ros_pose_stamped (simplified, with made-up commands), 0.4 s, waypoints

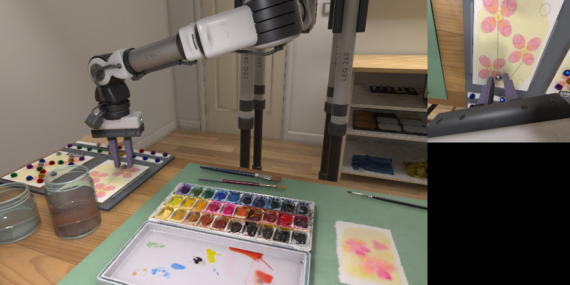R 593 -369 31, -1 0 -100, 28 -96 0, 21. Base. Camera 1180 48 350, -88 -28 -37, -29 96 -3
pose: {position: {x: 0.5934, y: -0.3690, z: 0.0307}, orientation: {x: -0.990, y: -0.141, z: 0.006, w: 0.001}}
gripper: {position: 0.0205}
base: {forward: 0.0000, left: 0.0000, turn_left: 0.000}

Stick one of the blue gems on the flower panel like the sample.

pose: {position: {x: 0.5622, y: -0.3750, z: 0.0444}, orientation: {x: -0.990, y: -0.142, z: 0.004, w: 0.001}}
gripper: {position: 0.0235}
base: {forward: 0.0001, left: 0.0001, turn_left: 0.000}
